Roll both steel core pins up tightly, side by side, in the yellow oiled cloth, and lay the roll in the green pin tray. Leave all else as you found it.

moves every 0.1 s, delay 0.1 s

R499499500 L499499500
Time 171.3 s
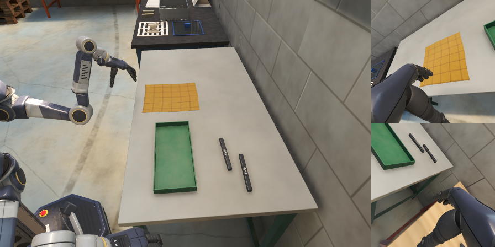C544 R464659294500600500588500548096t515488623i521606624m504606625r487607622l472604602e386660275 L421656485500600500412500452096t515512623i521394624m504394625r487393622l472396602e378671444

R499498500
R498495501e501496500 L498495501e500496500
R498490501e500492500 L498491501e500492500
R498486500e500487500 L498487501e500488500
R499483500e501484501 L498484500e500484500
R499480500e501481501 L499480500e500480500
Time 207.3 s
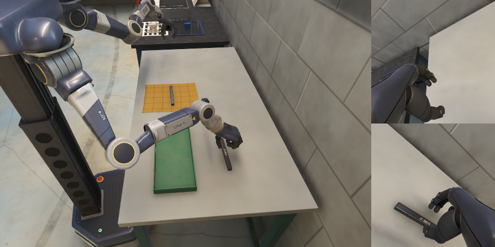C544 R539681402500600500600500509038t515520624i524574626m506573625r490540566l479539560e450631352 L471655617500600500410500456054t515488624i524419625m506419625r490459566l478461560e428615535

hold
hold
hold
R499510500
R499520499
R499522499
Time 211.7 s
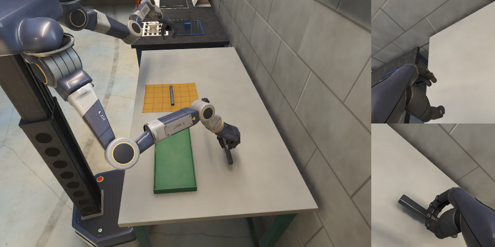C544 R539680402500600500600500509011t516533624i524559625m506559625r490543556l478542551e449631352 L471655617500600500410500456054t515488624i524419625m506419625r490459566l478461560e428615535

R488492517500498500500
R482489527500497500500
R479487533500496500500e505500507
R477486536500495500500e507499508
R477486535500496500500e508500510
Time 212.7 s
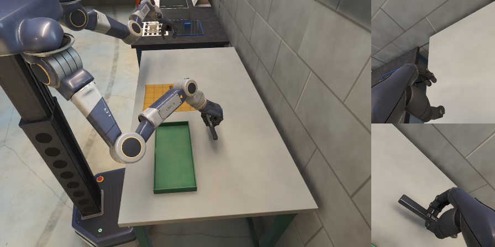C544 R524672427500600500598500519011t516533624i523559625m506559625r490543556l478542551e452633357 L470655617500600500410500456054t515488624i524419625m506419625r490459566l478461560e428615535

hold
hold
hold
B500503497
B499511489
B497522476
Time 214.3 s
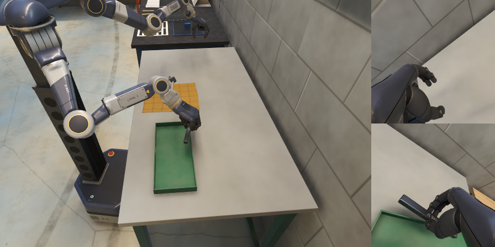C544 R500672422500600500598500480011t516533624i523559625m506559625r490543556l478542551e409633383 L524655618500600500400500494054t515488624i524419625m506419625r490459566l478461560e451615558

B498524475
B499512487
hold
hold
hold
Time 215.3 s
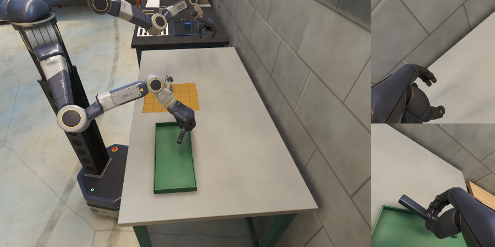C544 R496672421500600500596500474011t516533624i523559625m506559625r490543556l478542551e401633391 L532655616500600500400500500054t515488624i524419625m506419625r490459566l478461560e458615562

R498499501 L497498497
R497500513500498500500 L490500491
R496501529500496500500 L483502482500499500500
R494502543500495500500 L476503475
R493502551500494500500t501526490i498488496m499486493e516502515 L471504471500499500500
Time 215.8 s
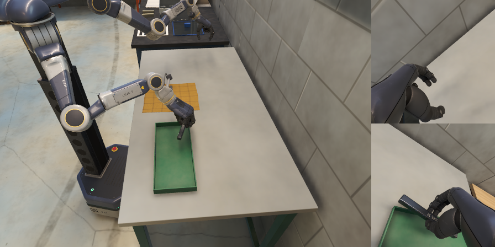C544 R496673430500600500597500477011t516533624i523559625m506559625r490543556l478542551e403633393 L528655611500600500400500500054t515488624i524419625m506419625r490459566l478461560e456620557

R493503554500494499500e519501516 L469504468500499500500
R493503555500494500500e520501518 L469504467
R493504555500493500500e522500521 L470504468499499501500
R494503555500493500500e522498523 L470504468499498501500
R493503555500494500500e522498525 L469504468
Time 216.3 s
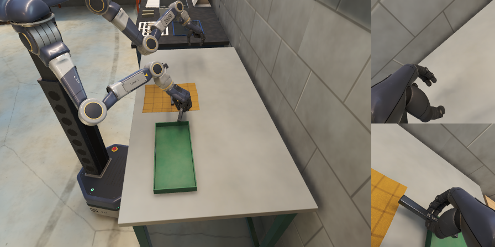C544 R493675460500600500599500489011t515533624i523559625m506559625r490543556l478542551e412635403 L512658594500600500400500497054t515488624i524419625m506419625r490459566l478461560e446635541

R493503555501494499500e522497526 L469504468500499500500
R493503554501493499500e521495528 L469505468
R494503554500493500500e521493531 L470505468499499501500
R494503554500493500500e520493534 L470504469499498501500
R493503553501494499500e518493534 L472504470
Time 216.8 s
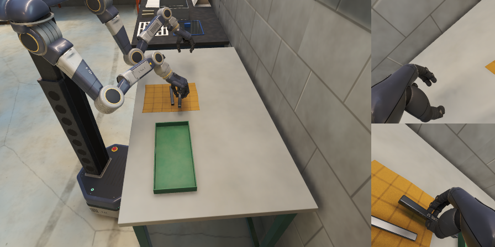C544 R490678490500600500600500502011t515533624i523559625m506559625r490543556l478542551e424632418 L496660577500600501400500495054t515488624i524419625m506419625r490459566l478461560e427646530

R494502544501495499500e514492530 L477503476
R495501533500496500500 L483502483
R498499517 L491501490
L496500496
R500498498501500499500
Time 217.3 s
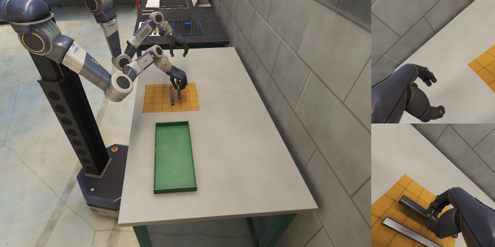C544 R488680508500600499600500509011t515533624i523559625m506559625r490543556l478542551e431629432 L487662568500600500400500494054t515488624i524419625m506419625r490459566l478461560e410652529

hold
R498498499
hold
hold
R498498499 L498499499
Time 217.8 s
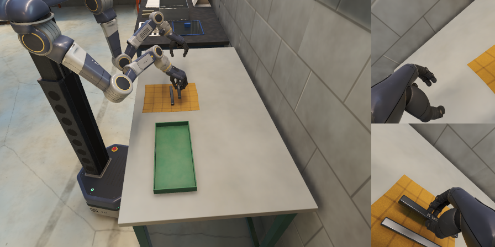C544 R488680508500600500600500509011t515533624i523559625m506559625r490543556l478542551e431629432 L487662568500600500400500494054t515488624i524419625m506419625r490459566l478461560e411652529

L498499498
hold
L498499499500499499500
hold
L498499499500500500500
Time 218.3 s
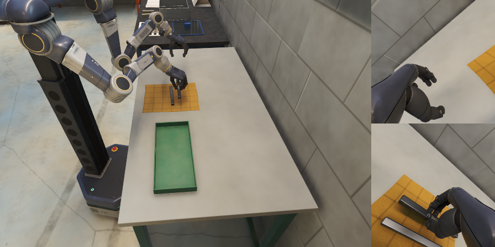C544 R488680508500600500600500509011t515533624i523559625m506559625r490543556l478542551e430629432 L487662567500600500400500493054t515488624i524419625m506419625r490459566l478461560e410652529

R499504499
R499515499
R498522499
R498521499
R499515499
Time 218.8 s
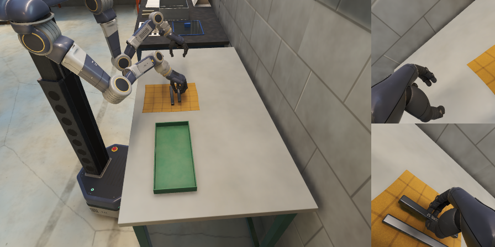C544 R488687508500600500600500509011t515533624i523559625m506559625r490543556l478542551e429631433 L486662567500600500400500494054t515488624i524419625m506419625r490459566l478461560e410652529

hold
hold
hold
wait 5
R500499499t501513496i499493498m500493497
Rt500501500i500499500m500499500
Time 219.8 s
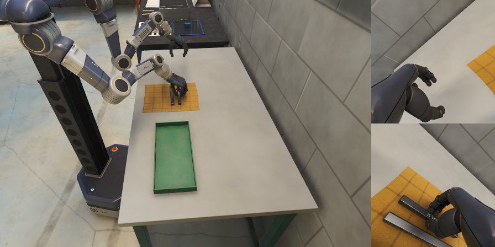C544 R488690508500600500600500509011t515533624i523559625m506559625r490543556l478542551e428632433 L486662567500600500400500494054t515488624i524419625m506419625r490459566l478461560e410652529

Rt500499500i500502500m500501500
R498498500t500498500i500503500m500503500
Rt500497499i500504499m500504499
Rt500497500i500504500m500505500r500499502l500499501
Rt500498500i500503500r500496504l501498505
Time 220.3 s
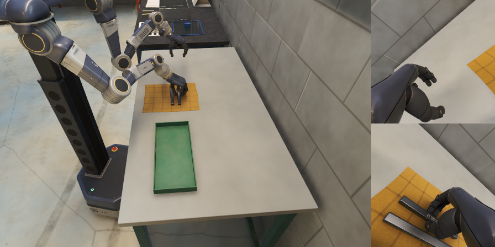C544 R488690508501600500600499509018t515529624i524562625m506562625r490543556l478542551e428632433 L486662567500600500400500494054t515488624i524419625m506419625r490459566l478461560e410652529

Rr500499505l500499503
Ri500501500r500499503l501498505
Rr500501504l500500503
R500499499499500505500
R501498499499500512500m501500500r500501503l500500502
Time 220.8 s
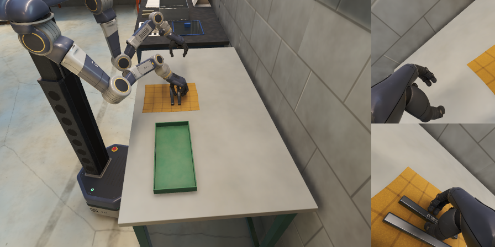C544 R488690508500600500600500509023t515527624i524566625m506566626r490541561l478540556e428632433 L486662567500600500400500494054t515488624i524419625m506419625r490459566l478461560e410652529

R502496499499500517500r500500502
R502496500498500520500
R502497500498500520500r500499501l501500501
R502497500498500519500r500499501 L499499500
R498497499499500515500l500499501
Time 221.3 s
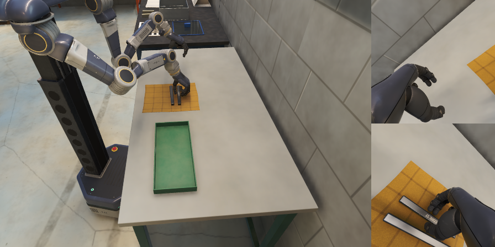C544 R488689508470595497595530508023t515527624i524566625m507566626r490541565l478540559e434625441 L487662567500600500400500494054t515488624i524419625m506419625r490459566l478461560e410652529

R491497499r500500501e504494503
R487498498
R485499497
R488500498500500500500m499499499
R491500499l501500500
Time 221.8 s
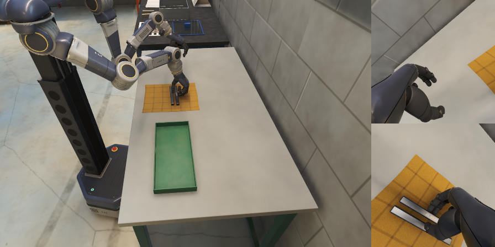C544 R484688508457590496590543508024t515527624i524566625m507566626r490541566l478539560e436623443 L487662567500600500400500494054t515488624i524419625m506419625r490459566l478461560e410652529

R494500499
hold
hold
hold
R505489499t500492500i500509500m500509500 L504505490
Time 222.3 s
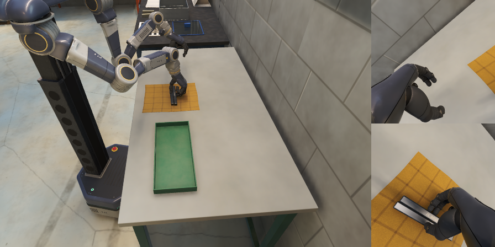C544 R482688507457590496590543508024t515527624i524566625m506566625r490541566l479539560e435624442 L487662567500600500400500494054t515488624i524419625m506419625r490459566l478461560e410652529

R513481497500500498500t500485500i500518500m500518500 L510512481
R521483486501500493500i500515500m501515500 L515518472
R527491474501501488500i500507500m500507500 L519522467
R529497467501501484500 L521523463
R529500465501501483500i500499500m500499500e493507470 L521524463
